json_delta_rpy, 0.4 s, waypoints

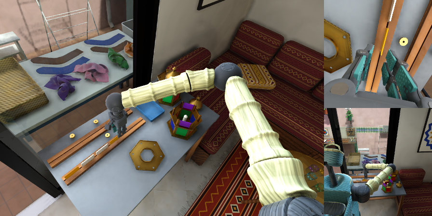R 741 -146 113, -1 -1 -100, 100 8 -1, 29. Base. Camera 278 83 948, 42 -48 -77, -63 -76 13

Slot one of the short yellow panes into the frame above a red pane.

{"arm": {"position": {"x": 6.6, "y": 27.7, "z": -20.5}, "rotation": {"roll": -0.1, "pitch": -0.1, "yaw": 3.8}}}
